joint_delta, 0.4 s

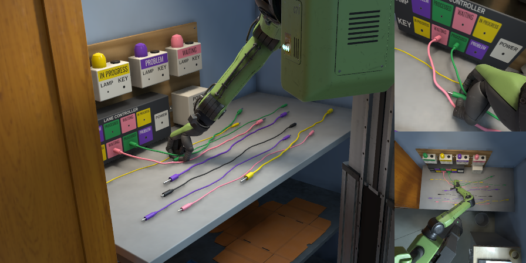R joints -46 63 81 -15 116, 258 -586 816, 21 17 -96, 56 -83 -2, 2, tips 18 35 106, 19 59 108, 7 44 74, -10 40 66. Torso joints 807. Base. Camera 480 805 1455, -19 -91 -36, -97 23 -6

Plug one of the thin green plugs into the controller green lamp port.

R503495497501495498t500506496i501492497m500500498r500500498 B500500500
